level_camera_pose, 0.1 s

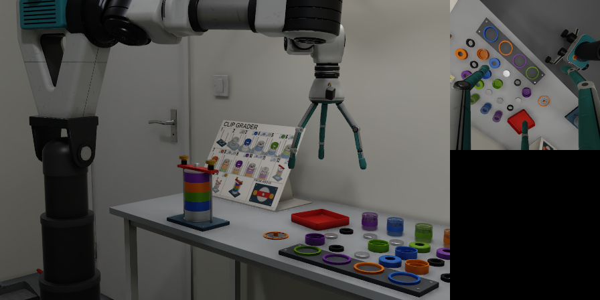R 243 238 1428, 0 100 0, -83 0 55, 175, tips 0 -96 200, 83 48 200, -83 48 200. Base. Camera 1283, 0 14 99, 100 1 0
R561559607500600500417500555175t500500500i500500500m500500500 B500500500

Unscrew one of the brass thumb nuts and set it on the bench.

B511501546
